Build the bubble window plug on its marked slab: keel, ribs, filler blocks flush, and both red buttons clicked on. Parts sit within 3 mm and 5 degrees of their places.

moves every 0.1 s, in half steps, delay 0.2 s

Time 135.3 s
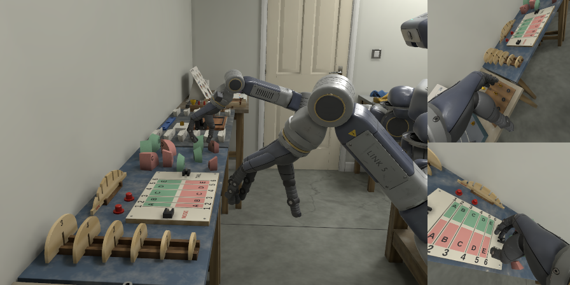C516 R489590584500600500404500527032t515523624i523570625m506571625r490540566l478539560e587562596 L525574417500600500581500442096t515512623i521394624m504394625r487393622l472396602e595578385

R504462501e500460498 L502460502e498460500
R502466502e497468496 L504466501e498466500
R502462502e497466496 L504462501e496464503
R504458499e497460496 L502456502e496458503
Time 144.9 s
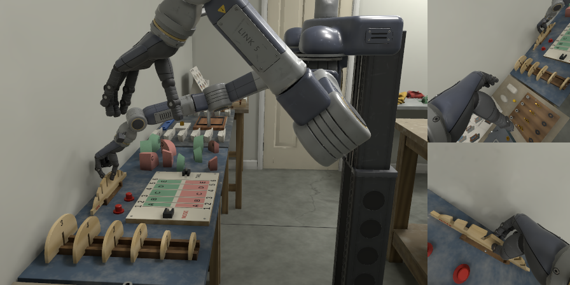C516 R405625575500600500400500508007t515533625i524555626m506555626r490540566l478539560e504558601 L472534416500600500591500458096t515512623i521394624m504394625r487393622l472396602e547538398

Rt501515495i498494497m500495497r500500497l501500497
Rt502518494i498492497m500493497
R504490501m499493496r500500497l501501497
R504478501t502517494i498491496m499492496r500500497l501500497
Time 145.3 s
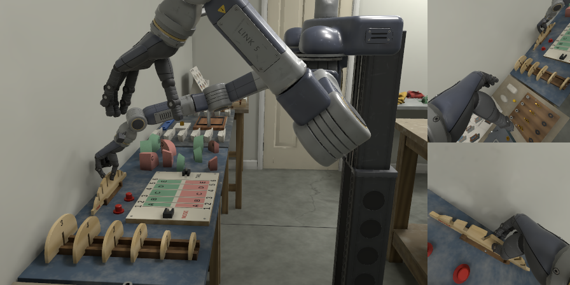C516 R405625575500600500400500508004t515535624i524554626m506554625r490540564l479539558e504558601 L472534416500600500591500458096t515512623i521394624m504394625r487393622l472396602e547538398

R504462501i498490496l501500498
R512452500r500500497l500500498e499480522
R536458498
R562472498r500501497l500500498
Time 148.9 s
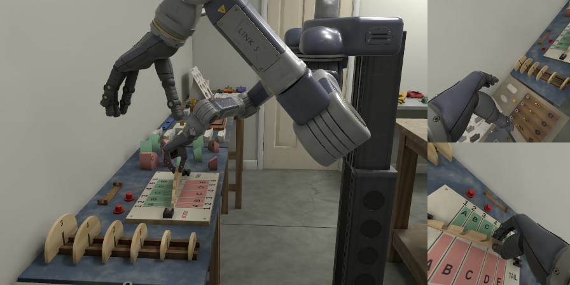C516 R466616570503599512402500520004t514534624i524552625m506555625r490543556l478541551e531570627 L472534416500600500591500458096t515512623i521394624m504394625r487393622l472396602e547538398

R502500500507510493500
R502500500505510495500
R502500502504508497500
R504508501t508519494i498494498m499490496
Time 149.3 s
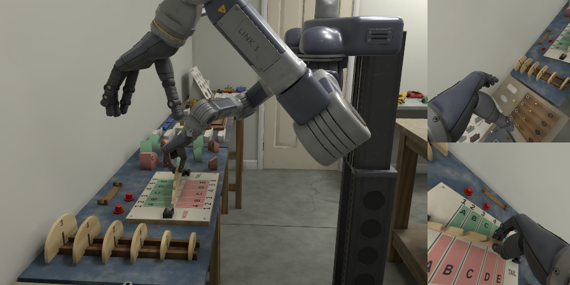C516 R467616570507598516403503526004t514534624i524551625m506556626r490543556l478541551e527570623 L472534416500600500591500458096t515512623i521394624m504394625r487393622l472396602e547538398

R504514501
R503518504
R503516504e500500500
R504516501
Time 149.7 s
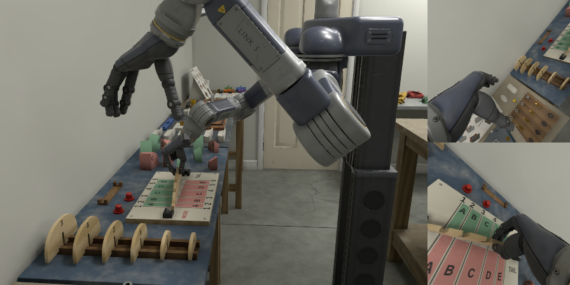C516 R467618570508598517404503528004t514534625i524551625m506556626r490543556l478541551e527572623 L472534416500600500591500458096t515512623i521394624m504394625r487393622l472396602e547538398

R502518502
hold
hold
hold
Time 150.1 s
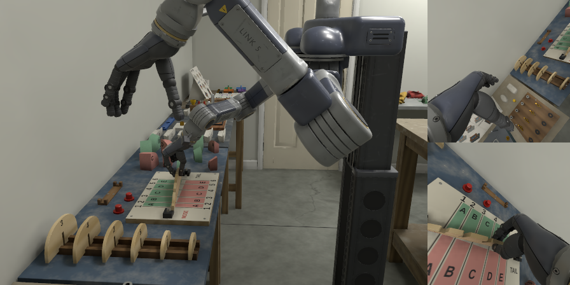C516 R466619570508598517404503528004t514534625i523551625m506556626r490543556l478541551e527571623 L472534416500600500591500458096t515512623i521394624m504394625r487393622l472396602e547538398

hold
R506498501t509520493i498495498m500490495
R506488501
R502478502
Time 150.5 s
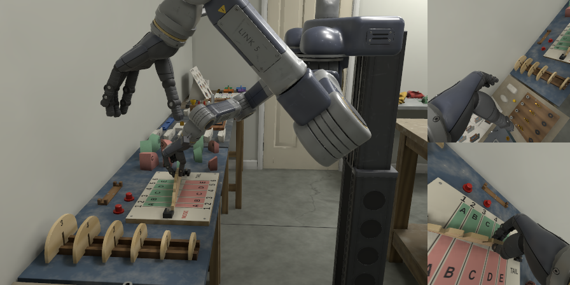C516 R466619570508598517404503528004t514534625i523551625m506556626r490543556l478541551e527571623 L472534416500600500591500458096t515512623i521394624m504394625r487393622l472396602e547538398

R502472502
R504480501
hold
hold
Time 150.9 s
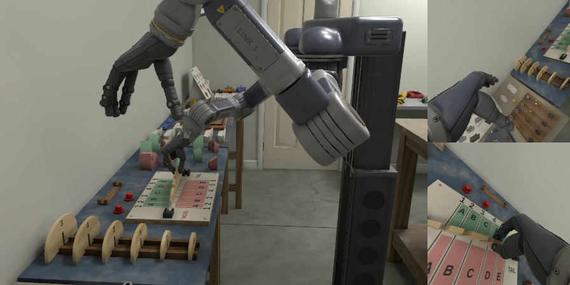C516 R467615570508598517404503528005t516534625i523552625m507556626r490543556l478541551e526570623 L472534416500600500591500458096t515512623i521394624m504394625r487393622l472396602e547538398

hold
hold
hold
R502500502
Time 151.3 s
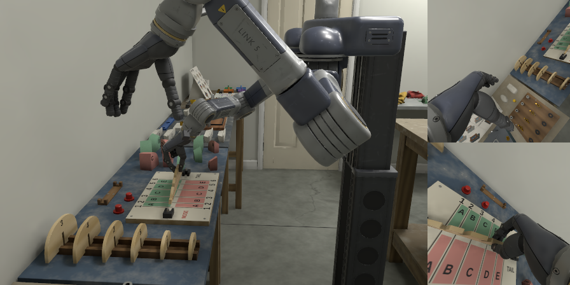C516 R467615570508598517404503528005t516534625i523552625m507556626r490543556l478541551e526570623 L472534416500600500591500458096t515512623i521394624m504394625r487393622l472396602e547538398

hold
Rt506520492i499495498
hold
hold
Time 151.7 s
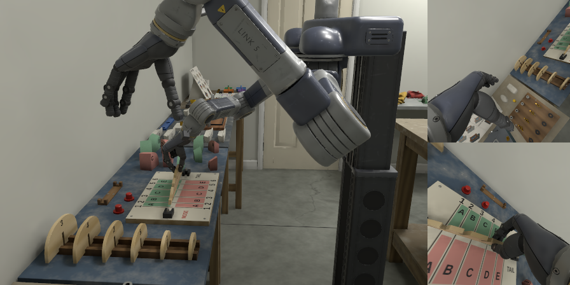C516 R467615570508598517404503528005t516534625i523552625m507555626r490543556l478541551e526570623 L472534416500600500591500458096t515512623i521394624m504394625r487393622l472396602e547538398

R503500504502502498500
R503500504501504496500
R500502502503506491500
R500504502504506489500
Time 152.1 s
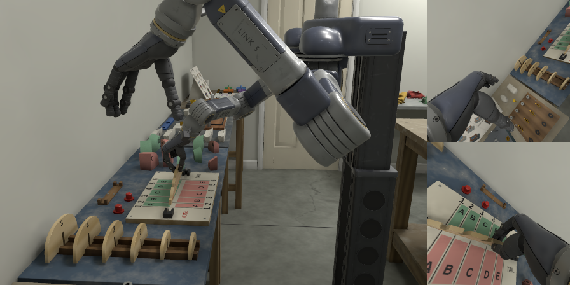C516 R467615570509598517404504529005t516534624i523552625m507556626r490543556l478541551e526570622 L472534416500600500591500458096t515512623i521394624m504394625r487393622l472396602e547538398

R500504502506506489500
R500504502506506489500
R500502502505506491500
R502504502503506493500
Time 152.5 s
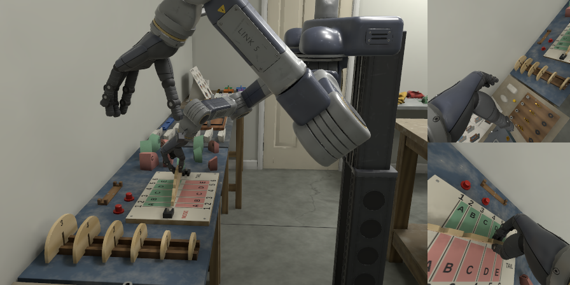C516 R467616570517596520406510532005t515534624i523552625m507557626r490543556l478541551e522569619 L472534416500600500591500458096t515512623i521394624m504394625r487393622l472396602e547538398

R504510501i500496499m499488495
R504516501e500500498
R503518504
R503518504
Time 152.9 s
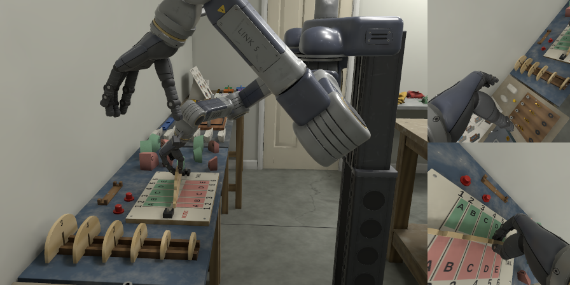C516 R467619570521595522407513535005t515534624i524551625m508557626r490543556l478541551e521569618 L472534416500600500591500458096t515512623i521394624m504394625r487393622l472396602e547538398

R502514502
R502508502m498487494
hold
hold
